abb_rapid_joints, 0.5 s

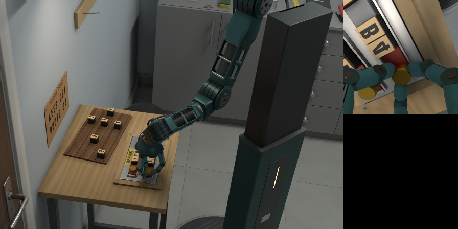R joints -96 16 74 -38 -102 -75, 108 369 35, 0 0 -100, -97 23 0, 19, tips 0 -17 151, 17 10 152, -15 9 151. Torso joints 837. Base. Camera -946 1174 1239, 62 -53 -58, -61 -79 7
MoveAbsJ [-96.1,15.8,73.9,-38.3,-102.3,-74.6], vmax, fine, tool0;
g_MoveTo 19.4;
Set_thumb [0.0,-17.3,150.8];
Set_index [16.7,9.7,151.5];
Set_middle [-15.1,8.7,150.8];
Set_torso [836.9];
Set_base [0.0,0.0,0.0];

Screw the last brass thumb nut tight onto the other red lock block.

MoveAbsJ [-96.0,15.9,74.0,-38.1,-102.5,-74.5], vmax, fine, tool0;
g_MoveTo 28.2;
Set_thumb [0.0,-22.2,151.0];
Set_index [20.7,11.8,152.1];
Set_middle [-18.9,10.7,151.1];
